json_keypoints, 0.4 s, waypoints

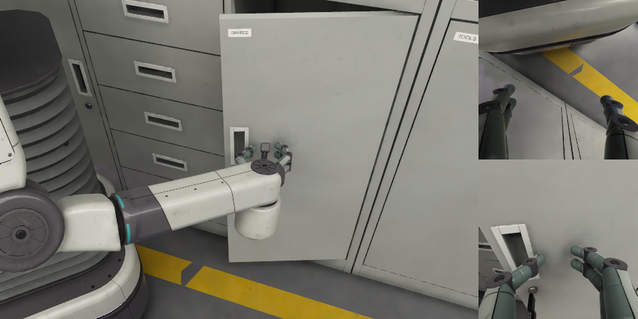R 562 -231 555, 52 82 -25, 84 -54 0, 38, tips 0 -28 145, 12 27 147, -12 27 147. L 7 330 259, 0 0 -100, -98 21 0, 126, tips 0 75 146, 12 -74 147, -12 -74 147. Camera 207 -847 1223, 30 65 -70, 90 -43 0
{"right": {"points": [500.1, -329.5, 584.9, 538.2, -216.1, 554.7, 586.8, -246.9, 554.9], "thumb": [0.0, -28.0, 145.2], "index": [11.5, 26.7, 146.6], "middle": [-11.5, 26.7, 146.6]}, "left": {"points": [7.0, 330.3, 378.8, -63.9, 345.5, 258.4, 78.9, 314.5, 259.1], "thumb": [0.0, 74.8, 145.6], "index": [11.5, -73.6, 146.7], "middle": [-11.5, -73.6, 146.7]}}

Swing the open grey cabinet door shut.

{"right": {"points": [533.2, -223.6, 553.7, 598.6, -119.0, 553.4, 639.0, -160.2, 553.4], "thumb": [0.0, -28.2, 145.2], "index": [11.5, 26.8, 146.2], "middle": [-11.5, 26.8, 146.2]}, "left": {"points": [7.0, 330.3, 378.5, -63.8, 345.6, 258.2, 78.9, 314.6, 258.9]}}
